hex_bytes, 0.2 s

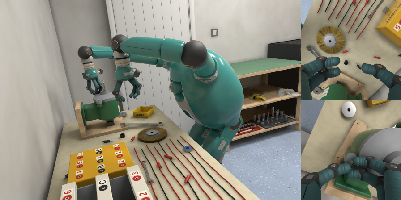R -342 296 1185, 9 99 -7, 77 -12 -62, 0, tips 0 -9 129, 12 12 132, -12 0 127. L -126 263 897, -1 100 0, -68 0 -74, 38, tips 0 28 129, 12 -27 130, -12 -27 130. Base. Camera 1282, -3 29 96, 99 12 0

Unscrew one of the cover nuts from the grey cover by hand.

8008197FF8017FD2C6FFF800800800800800800800800800800800800800800800B2F800800800800800800800800800800800800
